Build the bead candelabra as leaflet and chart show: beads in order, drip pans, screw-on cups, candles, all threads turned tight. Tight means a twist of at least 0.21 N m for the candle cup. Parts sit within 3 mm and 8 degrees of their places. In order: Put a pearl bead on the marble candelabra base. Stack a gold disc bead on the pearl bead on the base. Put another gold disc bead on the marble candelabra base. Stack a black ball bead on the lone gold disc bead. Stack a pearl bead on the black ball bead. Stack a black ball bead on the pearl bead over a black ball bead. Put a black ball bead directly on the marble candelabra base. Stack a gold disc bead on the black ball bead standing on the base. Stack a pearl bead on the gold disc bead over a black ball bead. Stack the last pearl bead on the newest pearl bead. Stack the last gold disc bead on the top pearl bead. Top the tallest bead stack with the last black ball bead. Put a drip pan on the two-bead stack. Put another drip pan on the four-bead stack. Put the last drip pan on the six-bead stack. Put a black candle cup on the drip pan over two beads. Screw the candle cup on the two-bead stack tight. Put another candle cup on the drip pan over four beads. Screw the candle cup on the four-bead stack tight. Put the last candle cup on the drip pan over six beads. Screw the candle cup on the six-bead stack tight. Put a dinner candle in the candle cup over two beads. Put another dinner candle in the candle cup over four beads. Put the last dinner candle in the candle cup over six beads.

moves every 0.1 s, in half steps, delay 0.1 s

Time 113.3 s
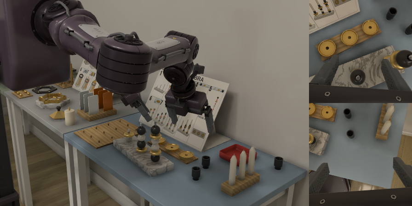C519 R532602508524590536584500445110e488531414 L499625586553585505510500400073e406545631

L510566575499514508500e494500503
L509574569501514508500e505512493
L506574564501512506500e513516488
L505566558499510506500
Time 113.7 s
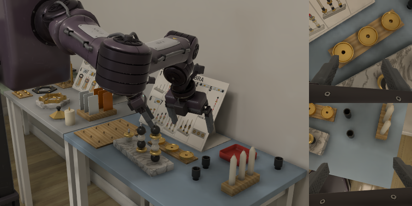C519 R532602508524590536584500445110e488531414 L502643603547588499498500400073e406546630

L504554548499508504500
L502538534501506504500
L499524522500504502500
L499510510500502500500
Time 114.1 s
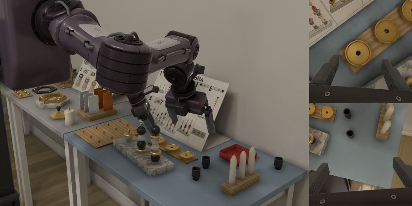C519 R532602508524590536584500445110e488531414 L503651610545589497494500400073e408549628

hold
hold
hold
L504518499
L512536498
